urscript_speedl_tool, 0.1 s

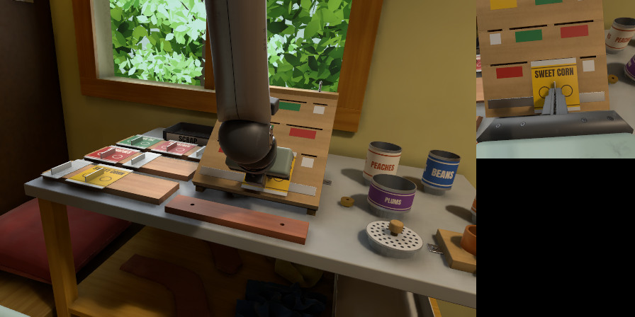R 76 252 616, 26 56 79, 95 0 -31, 2. Base. Camera 326, 2 34 94, 100 -6 0

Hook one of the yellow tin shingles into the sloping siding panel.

speedl(in_tool([-0.003, -0.001, 0.003, 0.00, 0.00, 0.00]), a=5)
rq_move(209)
set_base([0.000, 0.000, 0.00])
